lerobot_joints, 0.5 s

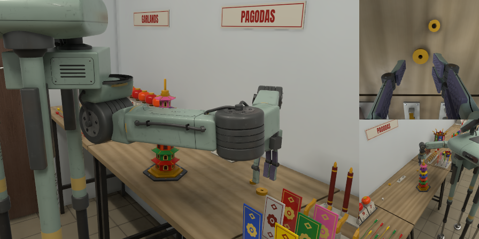R joints 44 95 -88 112 -85 90 -52, 677 97 63, 0 -1 -100, 87 49 -1, 49. Torso joints 619. Base. Camera 347 -834 507, 7 96 -27, 100 -7 1
{"j1.pos": 43.6, "j2.pos": 94.8, "j3.pos": -88.5, "j4.pos": 111.5, "j5.pos": -84.9, "j6.pos": 90.1, "j7.pos": -51.5, "grip.pos": 41, "t1.pos": 618.7, "forward.pos": 0.0, "left.pos": 0.0, "turn_left.pos": 0.0}

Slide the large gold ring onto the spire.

{"j1.pos": 43.5, "j2.pos": 93.2, "j3.pos": -90.8, "j4.pos": 111.8, "j5.pos": -87.5, "j6.pos": 88.1, "j7.pos": -51.2, "grip.pos": 41, "t1.pos": 618.7, "forward.pos": 0.0, "left.pos": 0.0, "turn_left.pos": 0.0}
